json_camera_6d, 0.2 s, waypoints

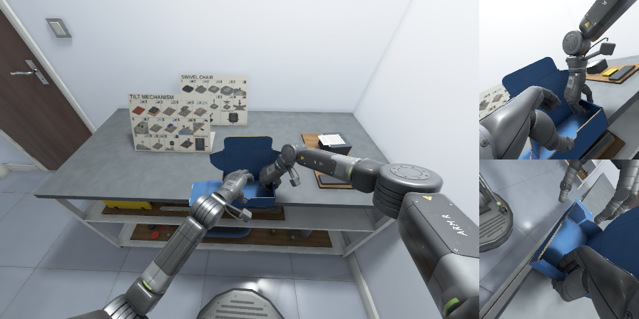R 139 125 775, 26 61 75, -97 17 19, 5, tips 17 38 122, 21 57 123, 4 58 124, -12 58 121, -27 60 109. L 30 110 666, 39 34 86, -27 93 -24, 68, tips 15 -2 125, 21 -85 126, 4 -84 125, -12 -84 122, -28 -105 102. Base. Head 4 45. Camera 1440, 0 -70 -72
{"right": {"position": [0.139, 0.125, 0.775], "rotation": [0.011, 0.772, -0.636, -0.967, 0.171, 0.190], "gripper": 0.005, "thumb": [0.017, 0.038, 0.122], "index": [0.021, 0.057, 0.123], "middle": [0.004, 0.058, 0.124], "ring": [-0.012, 0.058, 0.121], "little": [-0.027, 0.060, 0.109]}, "left": {"position": [0.030, 0.110, 0.666], "rotation": [0.878, 0.138, -0.458, -0.272, 0.932, -0.241], "gripper": 0.068, "thumb": [0.015, -0.002, 0.125], "index": [0.021, -0.085, 0.126], "middle": [0.004, -0.084, 0.125], "ring": [-0.012, -0.084, 0.122], "little": [-0.028, -0.105, 0.102]}, "base": [0.000, 0.000, 0.000], "head": [0.064, 0.787]}

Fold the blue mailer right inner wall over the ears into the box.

{"right": {"position": [0.141, 0.125, 0.780], "rotation": [0.021, 0.771, -0.636, -0.965, 0.183, 0.190], "gripper": 0.000, "thumb": [0.019, 0.064, 0.109], "index": [0.020, 0.046, 0.118], "middle": [0.004, 0.053, 0.121], "ring": [-0.012, 0.054, 0.120], "little": [-0.027, 0.060, 0.109]}, "left": {"position": [0.053, 0.111, 0.667], "rotation": [0.919, 0.135, -0.370, -0.232, 0.945, -0.232], "gripper": 0.061, "thumb": [0.015, -0.004, 0.125], "index": [0.021, -0.081, 0.126], "middle": [0.004, -0.079, 0.125], "ring": [-0.012, -0.079, 0.122], "little": [-0.028, -0.106, 0.102]}, "base": [0.000, 0.000, 0.000], "head": [0.063, 0.787]}
